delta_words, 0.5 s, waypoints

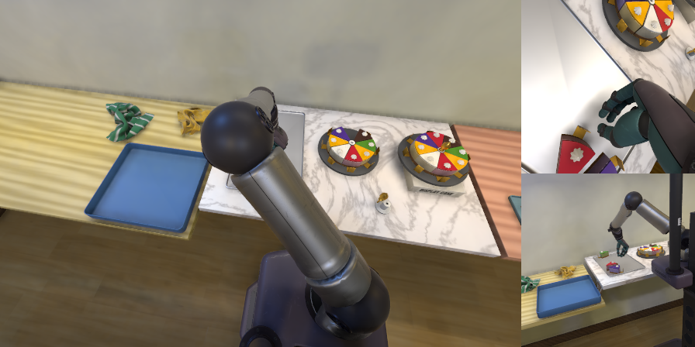R 30 647 517, -37 93 -2, 93 37 6, 7, tips 15 36 124, 23 57 125, 6 58 125, -10 40 66, -21 39 60. Base. Camera 739, 0 85 53, 100 0 0

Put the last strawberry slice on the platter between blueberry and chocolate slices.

R left 30 down 27 away 2 ccw 4t500500500i500500500m500500500r500500500l499500500 B500500500
